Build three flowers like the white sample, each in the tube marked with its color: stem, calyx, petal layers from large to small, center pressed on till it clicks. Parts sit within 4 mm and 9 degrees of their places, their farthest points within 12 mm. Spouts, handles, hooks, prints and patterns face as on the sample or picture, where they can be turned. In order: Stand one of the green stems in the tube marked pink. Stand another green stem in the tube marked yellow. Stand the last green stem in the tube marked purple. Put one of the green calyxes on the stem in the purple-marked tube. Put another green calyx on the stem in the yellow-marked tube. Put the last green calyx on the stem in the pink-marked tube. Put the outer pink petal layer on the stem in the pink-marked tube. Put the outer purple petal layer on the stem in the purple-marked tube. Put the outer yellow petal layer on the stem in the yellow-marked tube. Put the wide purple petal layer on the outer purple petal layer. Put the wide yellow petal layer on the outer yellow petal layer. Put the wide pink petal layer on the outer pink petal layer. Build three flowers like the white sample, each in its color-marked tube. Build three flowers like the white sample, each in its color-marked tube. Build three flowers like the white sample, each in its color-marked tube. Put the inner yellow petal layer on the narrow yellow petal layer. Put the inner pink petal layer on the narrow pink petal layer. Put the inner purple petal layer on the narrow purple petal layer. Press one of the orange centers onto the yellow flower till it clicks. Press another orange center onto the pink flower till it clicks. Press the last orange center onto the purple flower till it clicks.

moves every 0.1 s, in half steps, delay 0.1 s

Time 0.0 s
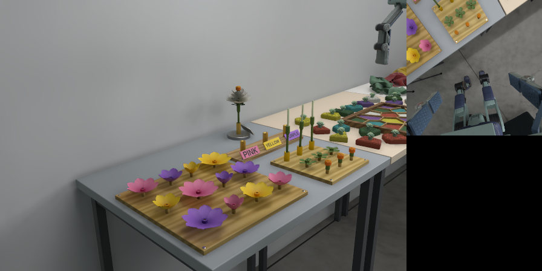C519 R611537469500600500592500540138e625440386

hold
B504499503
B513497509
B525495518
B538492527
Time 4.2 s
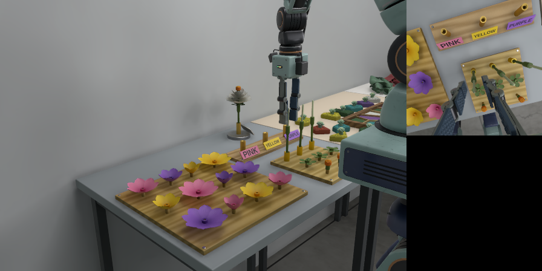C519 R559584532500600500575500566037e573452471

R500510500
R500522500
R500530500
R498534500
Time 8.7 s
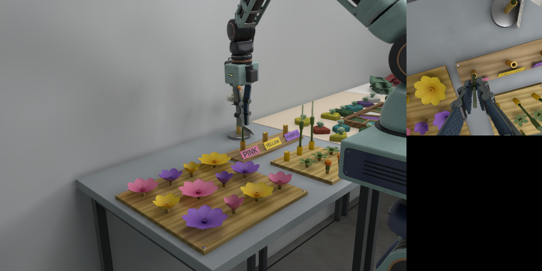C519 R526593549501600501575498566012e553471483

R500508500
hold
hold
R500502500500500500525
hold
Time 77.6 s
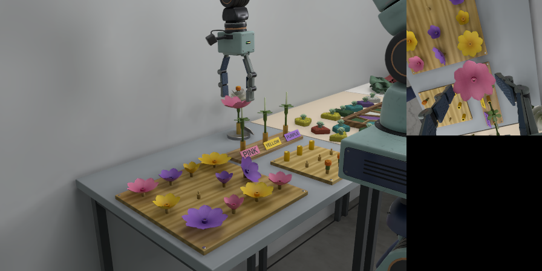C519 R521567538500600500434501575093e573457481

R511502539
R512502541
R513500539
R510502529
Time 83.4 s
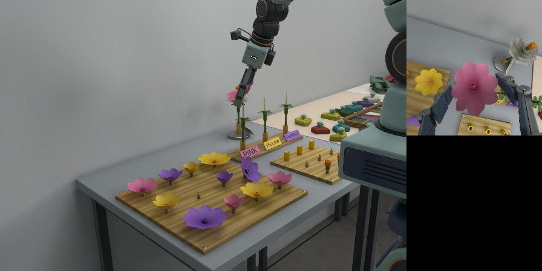C519 R526570549473589538541475588096e579449468

R500502500506534513500
R498502498508532513500
R500504500508532513500
R502504500506534513500
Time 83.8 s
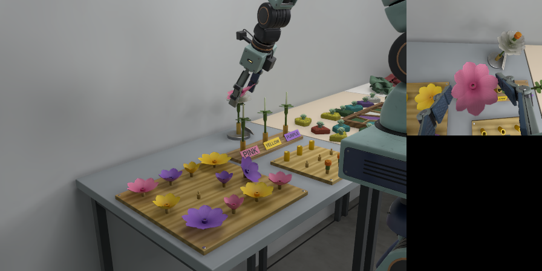C519 R526571549475584549564477573096e573449462

R500504500506534513500
R500502500508534513500
R502504500508534513500
R500502502506534513500
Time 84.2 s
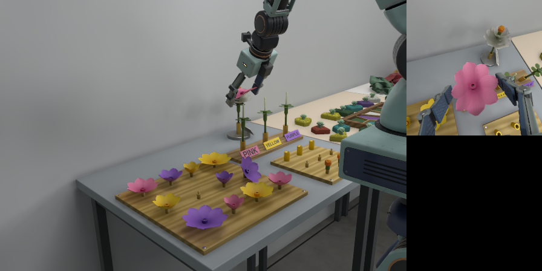C519 R526572549480579557581481555096e565450456

R500504502506532513500
R500504500508532513500
R502504500508534513500
R500502500508534513500
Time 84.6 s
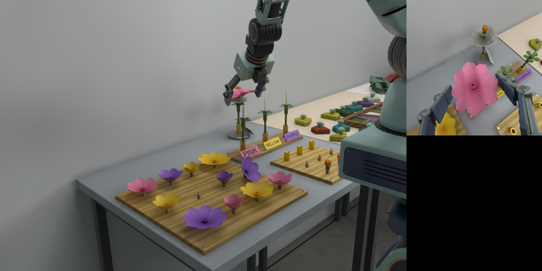C519 R526573549487575565594489532096e554455448

R500504502508534513500
R500504502508534513500
R500502502506530513500
R500502500506526511500
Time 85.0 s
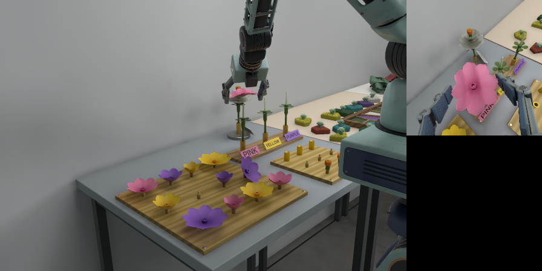C519 R526574549498570571600500504096e538467433

R502502500505520507500
R500500500503512504500
hold
hold
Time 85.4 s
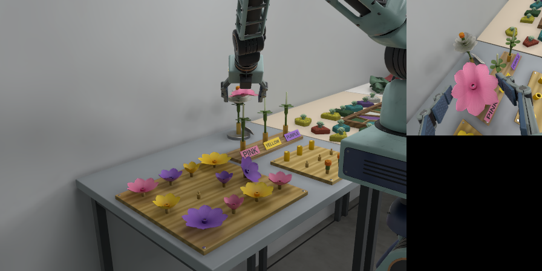C519 R526574549502569572600503494096e532474428

R500502500
hold
hold
R502508500
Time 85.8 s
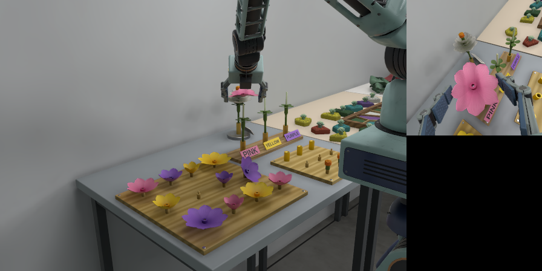C519 R527574549502569572600503494096e532475428

R502516502
R500518502
R498518500
R500516498
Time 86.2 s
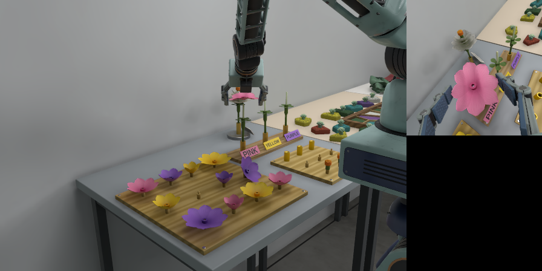C519 R527578550502569572600503494096e531475430

R500514500
R500510500
R500508500
R500506500
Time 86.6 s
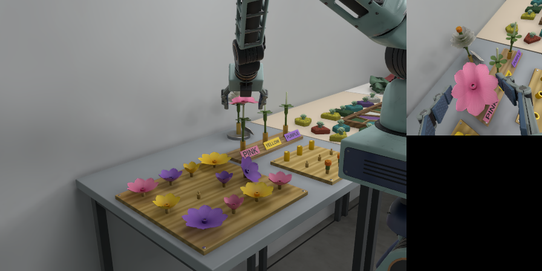C519 R527580550502569572600503494096e531476431

R500506500
R500508500
R500508500
hold
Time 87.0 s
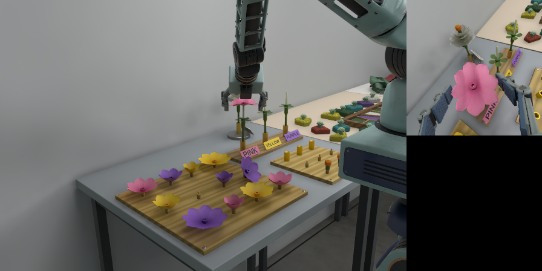C519 R527582550502569572600503494096e531476433

hold
R500500500
hold
R500502500
R500506500
R500514500
R498520498
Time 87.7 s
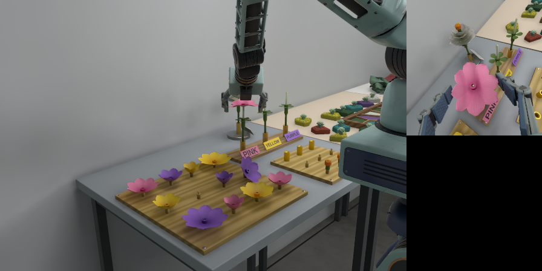C519 R527583550502569572600503494096e530476434

R496524499
R498528498
R498528498
R498522500
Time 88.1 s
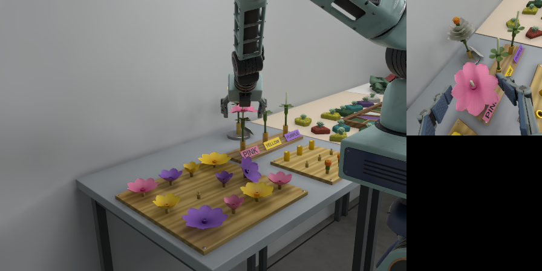C519 R526589549503569572600503493096e529479437

R498516500
R500510500
R500506500
hold
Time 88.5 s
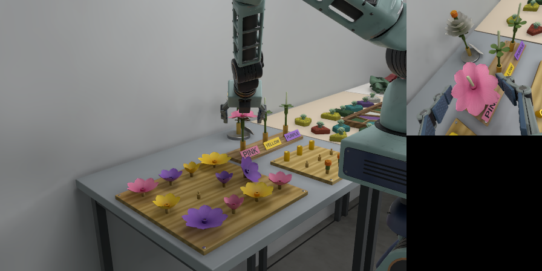C519 R526592549502569572600503494096e528480438

hold
hold
R500500500502500500520
hold
R500500500500500500500
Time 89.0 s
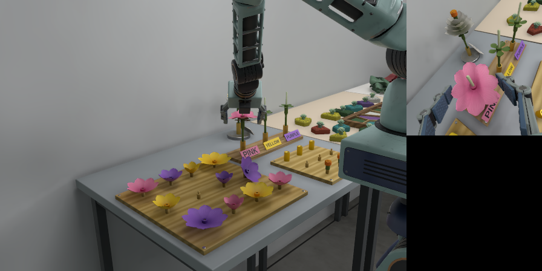C519 R526592549502569573600503494102e528480438

R500500500
hold
hold
hold
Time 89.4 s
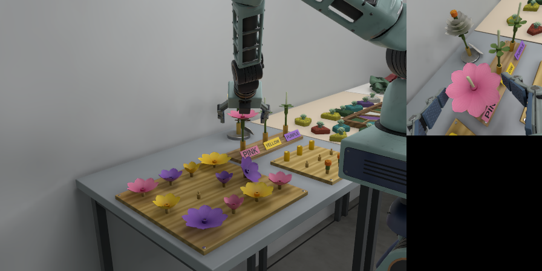C519 R526592549502569573600503494116e528480438

hold
R499496496
R499488492
R500476484
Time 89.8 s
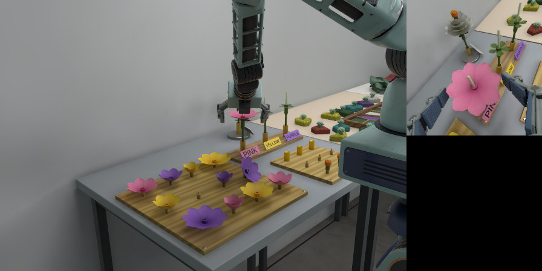C519 R526591548502569573600503494116e528480436

R501462478
R500450474
R498442474
R499452480
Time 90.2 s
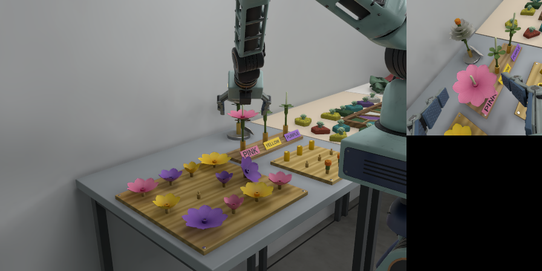C519 R526581543502569573600503494116e531477424

R499476492
hold
hold
hold
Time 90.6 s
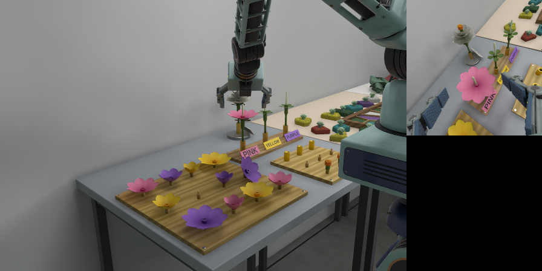C519 R526578542502569573600503494116e532477421

R496506482500498500496
R489510465500494498500
R483512450497482492500
R480516442494472489500
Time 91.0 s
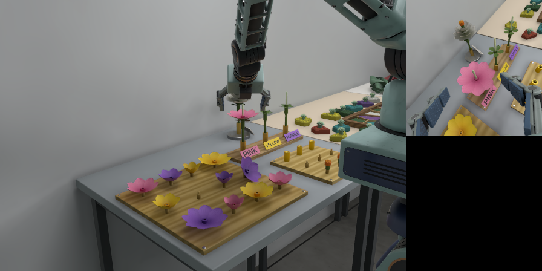C519 R524579537500569572600502498112e532477418

R483516446492468487500
R483516450492466485500
R485514452494466485500
R485514452494466485500
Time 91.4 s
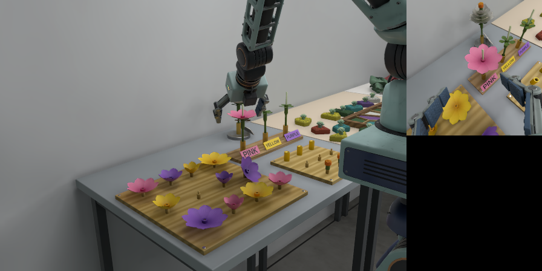C519 R520582525491573568597492522112e540468419

R483514450492466485500
R483516452492466487500
R486514454492468487500
R485514452492468485500
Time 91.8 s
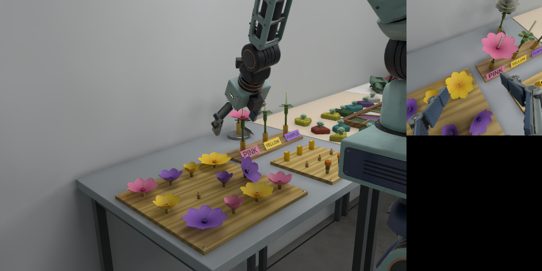C519 R517585514482577561587483547112e547461423

R485514450492468485500
R483514450492466487500
R484514454494466487500
R486514454494468487500
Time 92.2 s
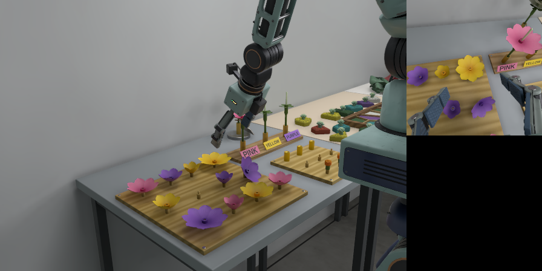C519 R513588503476582552569477568112e551456425

R485514450492466485500
R485512450492466485500
R485514452492468485500
R483514452492466487500
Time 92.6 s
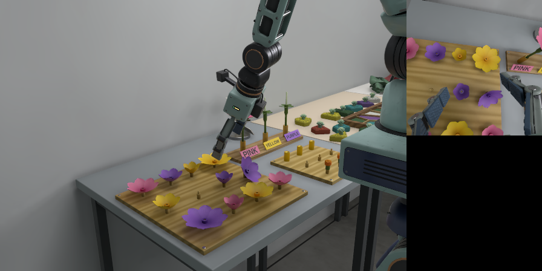C519 R510591492474587541547474584112e554454428

R483514452492466487500
R485512452492468487500
R485514450492466485500
R486514454494466485500
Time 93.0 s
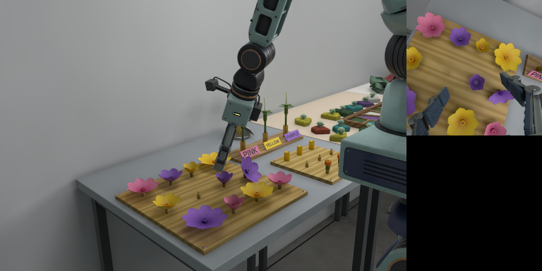C519 R507594481474592530521475595112e556453431

R486514454494466487500
R485514450492468487500
R485514452492468485500
R485514452492466485500
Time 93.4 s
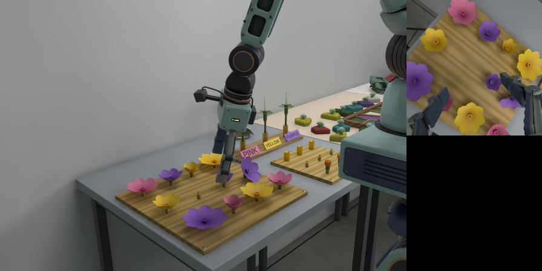C519 R503598469479596519490479597112e555453436

R485514452492466487500e490508514
R488514453492468487500e485512508
R485514450494466485500e481514511
R486514454494466485500e480514513
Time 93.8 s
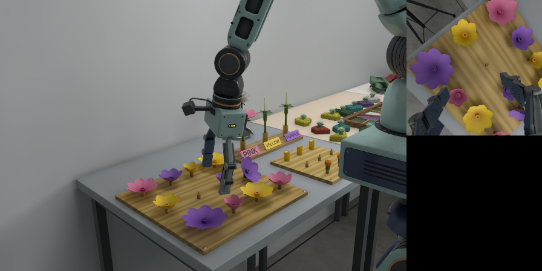C519 R500601458487599509463486592112e552456438

R486516454492468487500e477516511
R485516452492468487500
R485518446494468487500
R482520440494470487500
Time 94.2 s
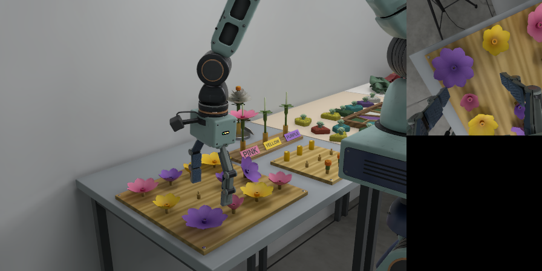C519 R497604447496600503440495580112e546460439

R485520446495480491500
R486516459497490496500
R493508481
hold
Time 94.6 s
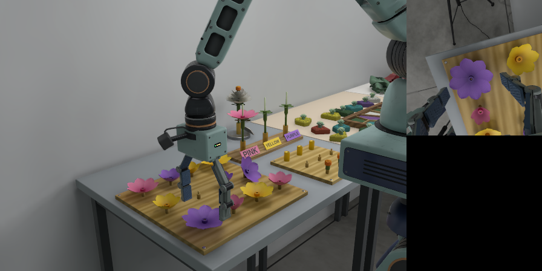C519 R494608438500600500432500574112e541464436

R500500500
hold
hold
R499500496
R499502494
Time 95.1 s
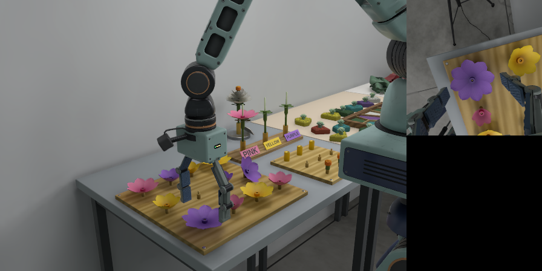C519 R494608438500600500433500574112e542464436

R499506494
R499512496
R500518498
R502520498
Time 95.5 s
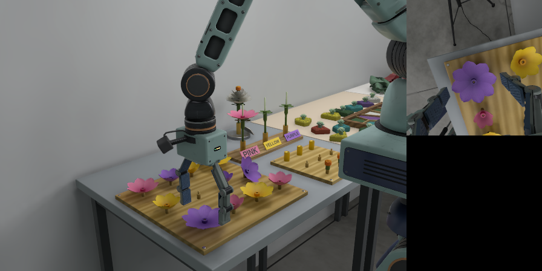C519 R494609437500600500433500574112e540465435

R500518500
R500510500
R500506500
hold
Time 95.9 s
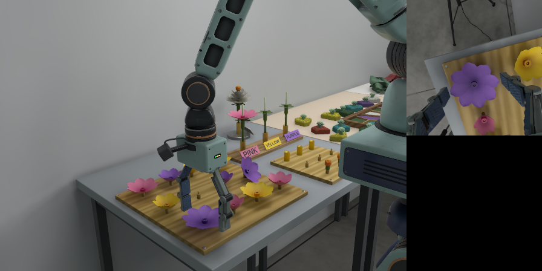C519 R494613437500600500433500574112e538467436

R500500500
hold
R500498500500500500484
R500496500
R500494500
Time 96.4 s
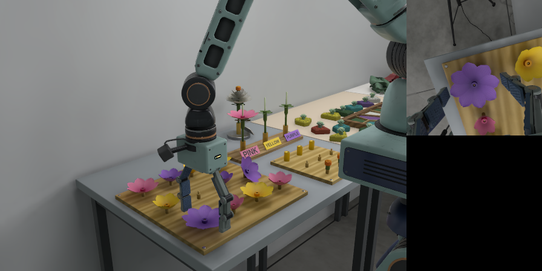C519 R494613437500600500433500574111e538467436

R500494500
R500494500
R500494500
R500494500500500500492
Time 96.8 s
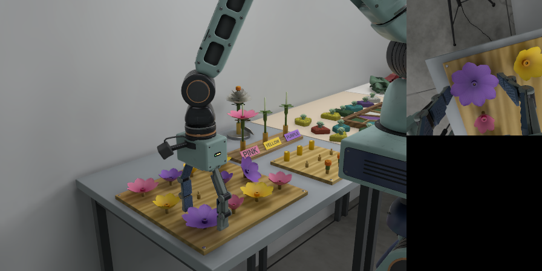C519 R494611437500600500433500574101e539466436

R500488500
R500480500500500500504
R500474500
R503468506500500500510
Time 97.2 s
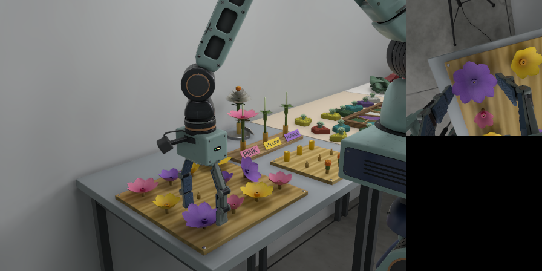C519 R494608437500600500433500574094e541464436

R516458530
R530452558500500500496
R541456579
R544462589
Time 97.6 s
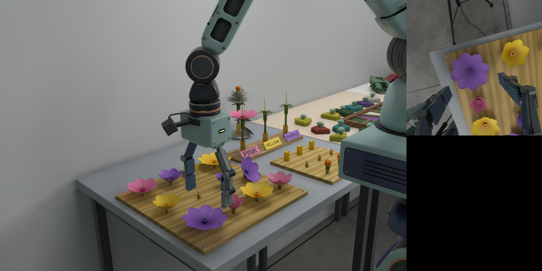C519 R499598446499600500433499574098e552456442

R547468591
R549472590500502498500
R538478573
R517490536
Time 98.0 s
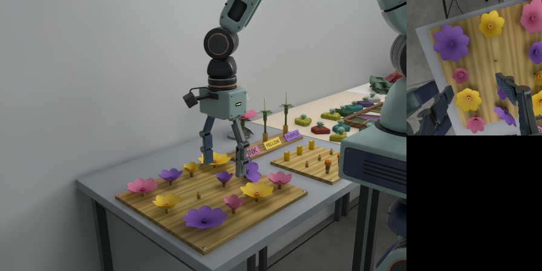C519 R508592464500600500433500574095e559452449

hold
hold
hold
R500500500
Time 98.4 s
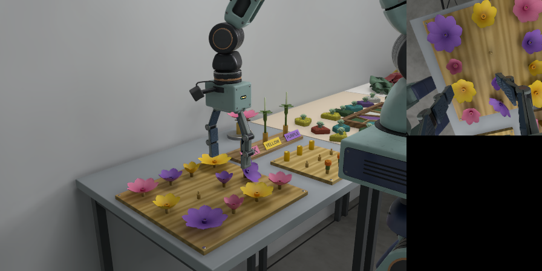C519 R510590468500600500433500574095e561451450

R500500500500500500517
R495504491
R489510477
R478522457
